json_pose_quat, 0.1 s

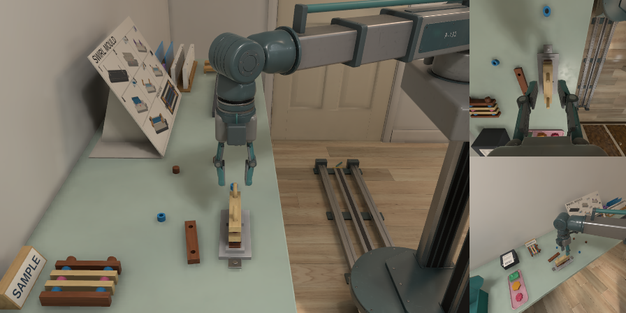R 646 414 118, 0 0 -100, -100 -4 0, 37. Camera 649 1088 554, 0 -86 -50, -100 0 1
{"arm": {"position": [0.646, 0.414, 0.118], "rotation": [0.001, -0.720, 0.694, 0.001], "gripper": 0.037}}

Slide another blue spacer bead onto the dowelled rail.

{"arm": {"position": [0.646, 0.355, 0.101], "rotation": [0.001, -0.735, 0.678, 0.001]}}
